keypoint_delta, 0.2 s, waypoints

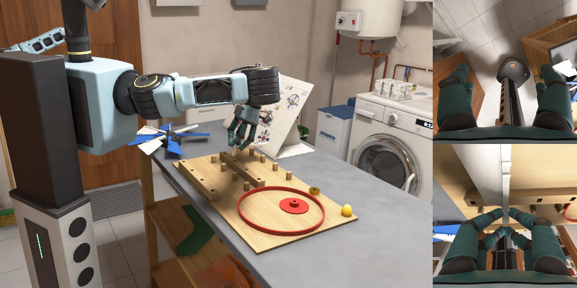R 67 456 1134, -38 90 -21, 44 -2 -90, 5, tips 18 -9 130, 19 12 131, -19 5 130, -19 -4 130. L -553 337 1486, 0 100 0, 100 0 4, 112, tips 19 66 131, 19 -66 131, -19 -66 131, -19 66 131. Base. Camera 553, 0 37 93, 100 0 0

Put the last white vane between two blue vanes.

R467464523503503516492503522t500524485i500460470m500465471r500536470 L500500500500500501500500501 B500500500
